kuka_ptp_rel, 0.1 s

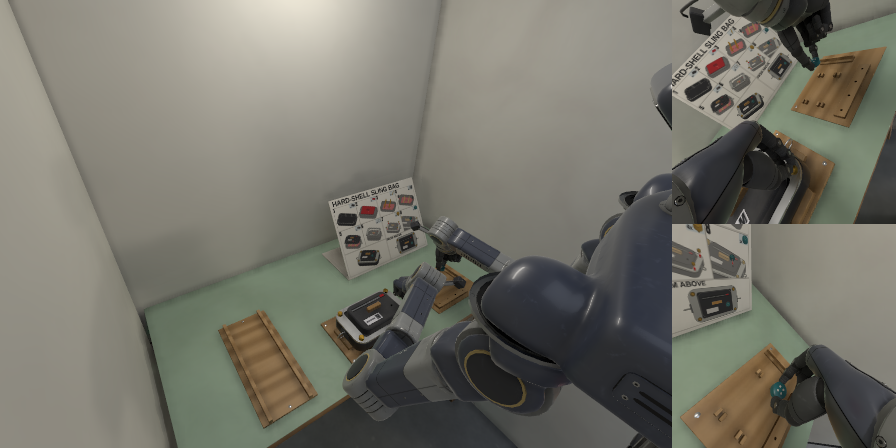R joints 23 29 -36 77 -21 -97 82, 524 -309 899, 0 0 -100, 26 -97 0, 11, tips 16 28 124, 15 64 126, 7 46 63, -10 43 55, -22 42 51. L joints 7 36 -73 81 12 -61 38, 463 -93 879, 0 0 -100, -86 51 0, 0, tips 15 -43 124, 24 -51 125, 6 -50 125, -10 -43 57, -22 -41 52. Torso joints 686. Base. Camera 4 522 1623, 69 -49 -53, -57 -82 3

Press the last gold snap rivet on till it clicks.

R: PTP_REL {A1 0.00, A2 -0.05, A3 -0.01, A4 0.06, A5 -0.02, A6 -0.02, A7 0.01}
R: GRIP(0.0)
L: PTP_REL {A1 -0.08, A2 0.00, A3 0.02, A4 -0.13, A5 -0.02, A6 0.09, A7 0.03}
L: SET_thumb({thumb_x 0.5, thumb_y -0.9, thumb_z 0.0})
L: SET_ring({ring_x 0.1, ring_y 0.5, ring_z 1.0})
